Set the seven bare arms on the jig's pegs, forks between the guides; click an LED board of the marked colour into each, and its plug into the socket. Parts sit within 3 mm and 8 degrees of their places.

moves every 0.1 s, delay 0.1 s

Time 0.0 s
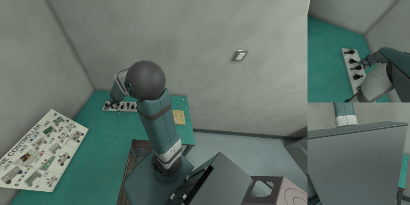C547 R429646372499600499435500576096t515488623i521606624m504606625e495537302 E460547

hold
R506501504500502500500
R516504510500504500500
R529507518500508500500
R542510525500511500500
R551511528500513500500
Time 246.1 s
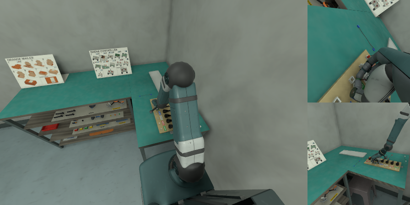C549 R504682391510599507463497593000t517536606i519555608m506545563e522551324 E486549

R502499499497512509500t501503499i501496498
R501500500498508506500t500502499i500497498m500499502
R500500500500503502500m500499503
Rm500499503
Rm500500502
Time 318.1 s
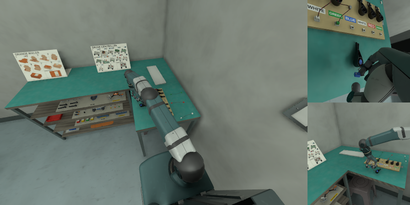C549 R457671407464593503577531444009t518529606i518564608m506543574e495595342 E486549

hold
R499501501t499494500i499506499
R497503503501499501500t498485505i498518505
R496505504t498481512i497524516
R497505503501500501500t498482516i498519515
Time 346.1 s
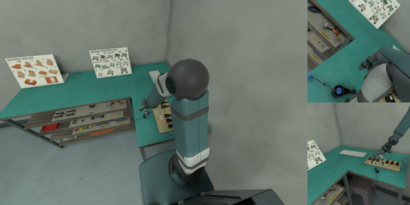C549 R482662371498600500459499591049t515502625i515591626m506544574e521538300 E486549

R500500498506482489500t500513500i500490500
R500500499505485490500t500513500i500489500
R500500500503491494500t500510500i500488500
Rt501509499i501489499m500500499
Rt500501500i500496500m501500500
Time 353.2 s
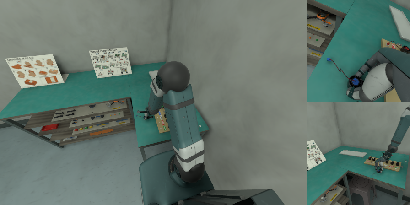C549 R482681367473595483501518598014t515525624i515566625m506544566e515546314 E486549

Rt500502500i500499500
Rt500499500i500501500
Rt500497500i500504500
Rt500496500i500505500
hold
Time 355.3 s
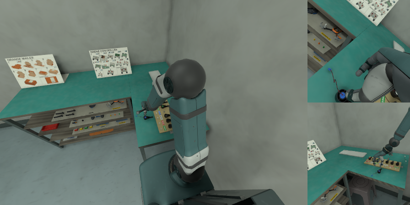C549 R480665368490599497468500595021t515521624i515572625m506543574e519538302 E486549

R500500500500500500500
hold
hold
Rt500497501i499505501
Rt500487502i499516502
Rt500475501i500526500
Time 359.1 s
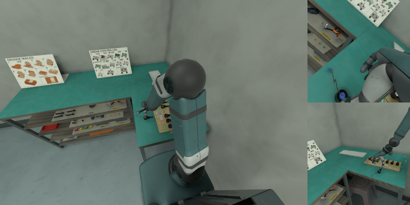C549 R480665368490599497468500595039t516505624i516574608m506543574e519538302 E486549

Rt500510486i501495500
Rt501508492i501496500
Rt501508497i500498500
Rt501511499
Rt501511500
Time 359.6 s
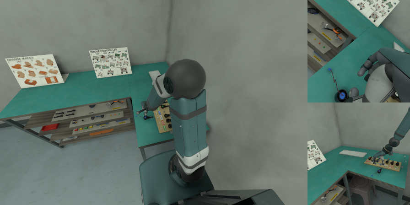C549 R480665368490599497468500595017t517521607i518563608m506543574e519538302 E486549

Rt500505498i501493497m500500499
Rt500502500i500500499m500501500
Rt500501500i500501500
Ri500502501
Rt501507497i501493497m500500498
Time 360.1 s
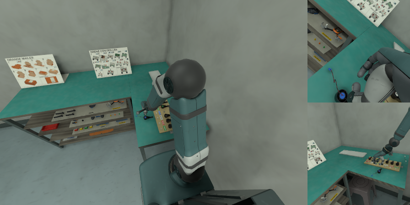C549 R480665368490599497468500595007t517530606i518561607m506544574e519538302 E486549

Rt501501500i500501500m500499500
R496505500500500501500t500500501
R490513500500501502500m500500501
R485519500500501503500
R482521500500501504500
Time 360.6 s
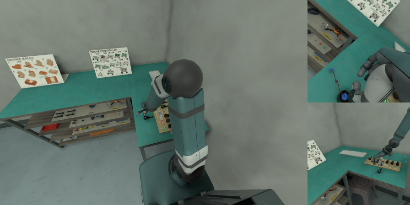C549 R478667368488599497469500595005t518532606i518562607m506543574e518540304 E486549

R482521500500501504500
R483522500500500504500
R487520499500500503500
R492516499
R497513499
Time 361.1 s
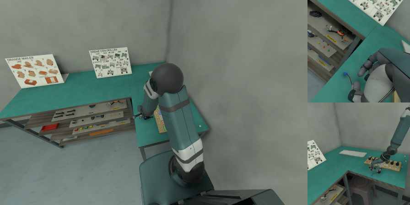C549 R470678368482598496470498595005t518532607i518562607m506544574e510547313 E486549

R499512500
R500509500
hold
hold
hold
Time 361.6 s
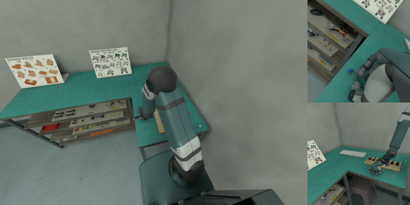C549 R469683368482598496470498595005t518532607i518562607m506544574e507551317 E486549

hold
R499501501t500505500i500496501
R499502502
R499502502i500495501
Ri501495500
Ri501494500
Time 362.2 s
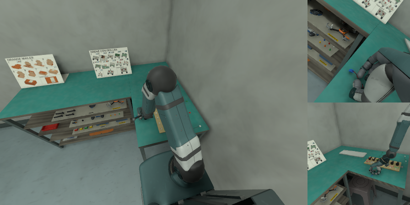C549 R469684369482598496470498595000t518537607i518558608m506544574e507551317 E486549

R500500500i501494499
Rt500498499i500498499
Rt500501499i500498499m500500498
Ri500498499m500500497
Rm500500497
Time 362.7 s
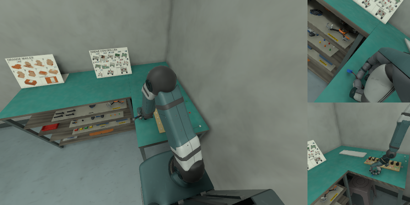C549 R468684369482598496470498595000t517537606i519552607m507544573e506551318 E486549

Rm500500497
R500500500501499500500t500502499m500500497
R500499500502496497500
R500499500502492494500i500499500
R500499500502491493500
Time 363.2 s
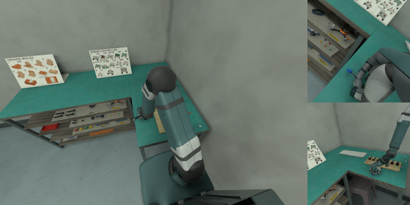C549 R469684369486599497464497593000t517538606i519551607m507544569e506551317 E486549

R500499499503491494500
R500499499503491494500
R500499499503491494500
R500499500503491494500
R500499500503491494500
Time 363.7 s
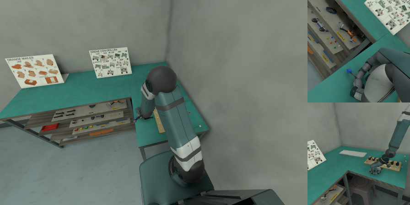C549 R469684369496600501450497587000t517538606i519551607m507544569e506551316 E486549

R500499499503491494500
R500499499504491494500
R500499499504491495500
R500499499504491495500
R500499499505491495500
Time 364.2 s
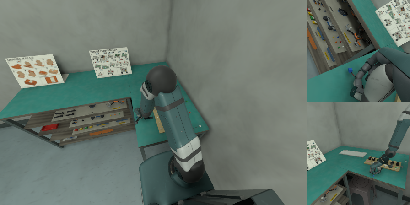C549 R469683369507599509435498576000t518538606i519551607m507544569e506550315 E486549

R500499499505491495500
R500499499505491495500
R499499500505491495500
R499499500505491495500
R500499499506491495500
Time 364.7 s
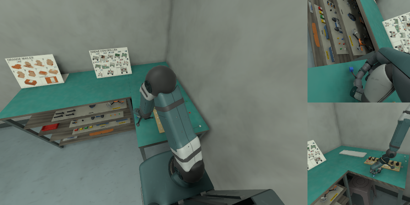C549 R470682369513597520423497564000t518538606i519551607m507544569e506550315 E486549

R500499499506491495500
R500499499506491495500
R500499499507491495500
R500499499508491495500
R500499499508491496500
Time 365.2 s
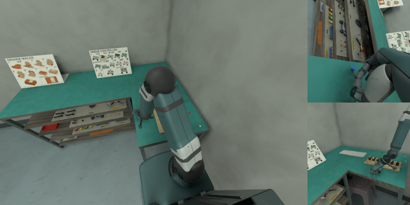C549 R470682369517592535413497549000t518538606i519551607m507544569e505550314 E486549

R500499499508491496500
R500499499508491495500
R501499499509491495500
R500499499510491496500
R500500499509492497500
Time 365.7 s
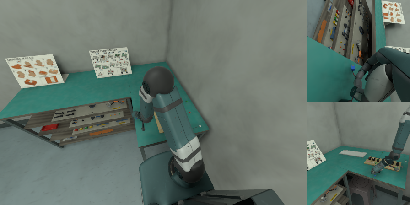C549 R470681369517585550406498535000t518538606i519551607m507544569e504550315 E486549

R500500499505496498500
hold
R500500500501500500500i500499499
R500500500
R500500500500500500500
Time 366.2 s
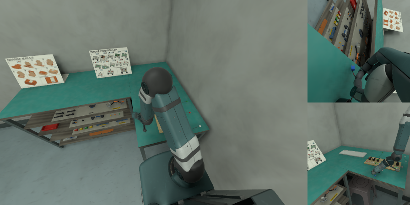C549 R470681369516581557405498530000t518538605i519551607m507544569e503551315 E486549

Rt500501500
Rt500497501i499505501m500500501
Rt500490502i498514501m500500502
Rt500487500i498518500m499501504
Rt499489500i498514500
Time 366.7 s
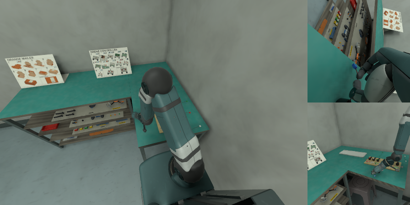C549 R470681369516581557405498530003t517533607i518559608m507544570e503551315 E486549

Rm500500502
Rm500500502
Rt500499500m500499502
hold
hold
R500494500
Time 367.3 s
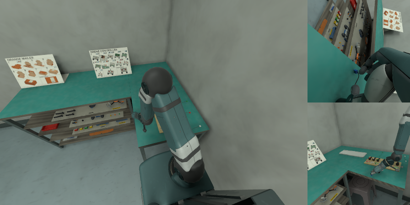C549 R470681369516581557405498530016t517525606i517570608m506544574e503551315 E486549

R501488500499501500500
R504480500496505503500
R507477500492511507500
R512478500486519512500
R516481500481527516500
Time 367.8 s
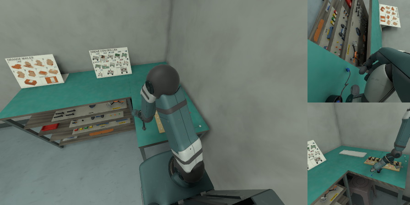C549 R471674369516585550407495537016t517525606i517570608m506543574e508546310 E486549

R519483501480531518500
R519484500480533518500
R520486499481533518500
R519487499483532517500
R515490500486526513500
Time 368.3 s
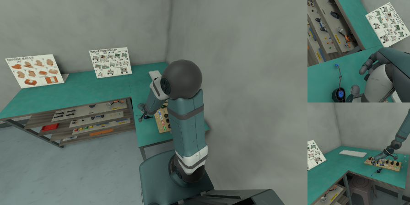C549 R480665367503599511443493582017t517525606i517570608m506543574e518538301 E486549

R511492500490519509500
R507496500495510504500
hold
R501500501500500500500
hold
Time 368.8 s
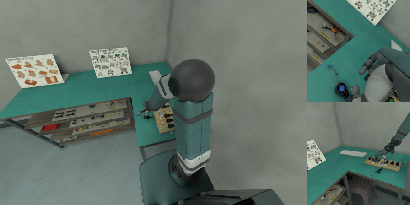C549 R484662366490599496470500595017t517525606i517570608m506543574e522536298 E486549

hold
hold
R494508502501498500500t501505500i501495500
R487515505501496499500
R483520507501495499500i501495500
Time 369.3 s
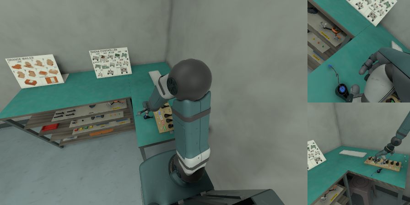C549 R481665367491600497468500595012t518528606i518566608m506543574e520538301 E486549

R481521507502494499500t500502500i500496500
R481521506502494499500
R481521506502494499500t500497500i500499500
R482521505501494499500t500503499i501495498m500500499
R484520504501495499500t500503500i500499500m501500500
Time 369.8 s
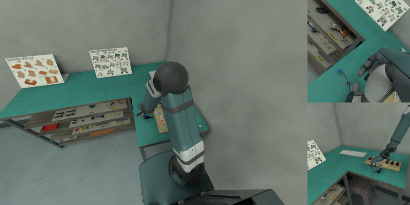C549 R472676370493600499458498591009t518529606i518562608m506543574e511546312 E486549

R490516502t500504499i501495498m500500499
R496513500t500501501i500501501m500500501
R499510500
R500509500
R500506500
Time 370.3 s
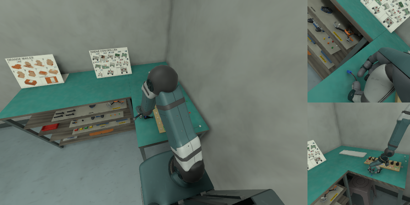C549 R469683371494600499455498590005t518532607i518561608m506543575e507551317 E486549

hold
hold
hold
Rt500505500i500495500
hold
Ri500495500
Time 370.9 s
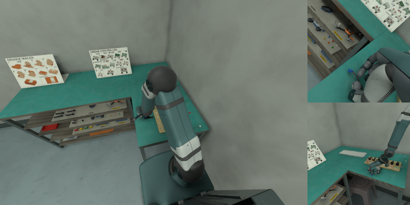C549 R469684371493600499455498590002t518534607i518559608m506543575e507551318 E486549

R499500500i501495500
Ri501495500
Rt500496499i501495499
Rt500500499i500498499m500500499
Rt500503500i500496499
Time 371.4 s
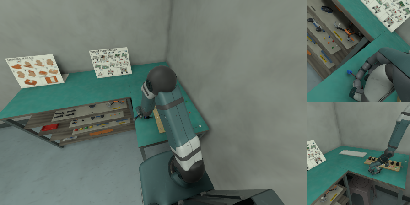C549 R469684371493600499455498589000t518535606i519552608m506543575e507551318 E486549

Rt500504500i500496499
Rt500504500
Rt500505500i501497499m500500501
R500500500501499499500
R500500499502495497500t500505499
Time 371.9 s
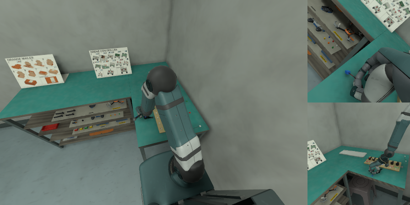C549 R469684371494600500455497589000t518540608i520550608m506543574e507551318 E486549

R500499499503492495500t500506499
R500499500503491494500
R500499500503491494500t500502498i500498499
R500499500503491495500t500503497i500496497m500500498
R500499500504491495500m500500497
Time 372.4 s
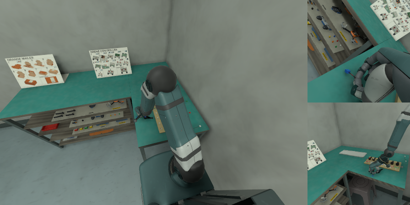C549 R469683371503600505443498582000t517541608i520551608m506543574e506551317 E486549

R500499500504491495500m500500497
R500499499504491495500m500500497
R500499499504491495500m500500497
R500499500505491495500
R500499500505491495500m500501498
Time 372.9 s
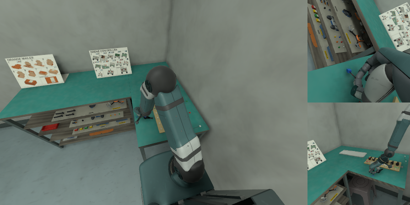C549 R470683371511599514430498571000t517540607i519550608m506543570e506551316 E486549

R500499499505491495500
R500499499505492496500
R499499500506492496500
R499499500506491495500
R500499499506491495500
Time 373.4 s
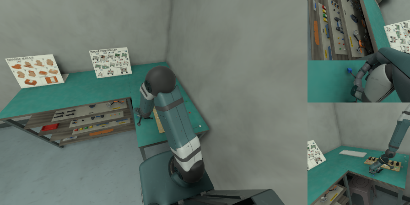C549 R470682372516595527418498557000t517540607i519550608m506544568e505550316 E486549

R500499499507491495500
R500499499508491496500
R500499499508491496500
R500499499508491496500
R500499499508491495500
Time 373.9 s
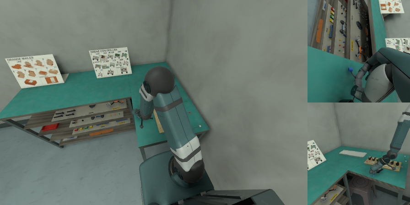C549 R470681372518589543410497543000t517540607i519550608m506544568e505551316 E486549

R500499500509491496500
R500499500510491496500
R501500500510492496500
R502500504507496498500
R503500508504499499500
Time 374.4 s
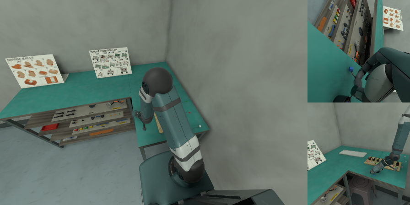C549 R470681372517580558405498530000t517540607i519550608m506544568e503552316 E486549

R503500510502500499500
R504500510502500499500
R504500510503500499500
R503500511503500499500
R503500511503500499500
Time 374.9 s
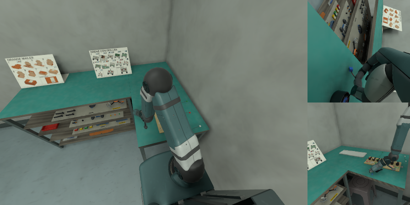C549 R471681378518576562405498530000t517540607i519550608m506544568e504554319 E486549

R504500511503500499500
R504500510503500499500
R503499509
R502499507502500500500
R502500506502500500500
